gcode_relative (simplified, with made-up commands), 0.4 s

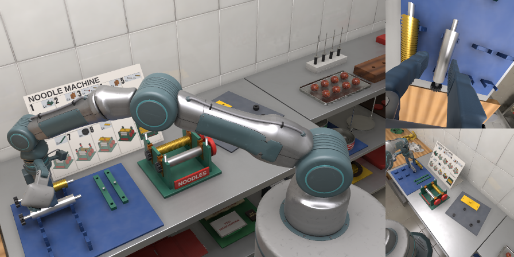R 625 449 83, 1 0 -100, -98 21 -1, 44. Base. Camera -326 705 928, 62 -54 -57, -68 -73 -5

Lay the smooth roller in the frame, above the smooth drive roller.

G91 G1 X-2.1 Y-0.3 Z-35.0 A0.3 B0.4 C-0.5 S43.6
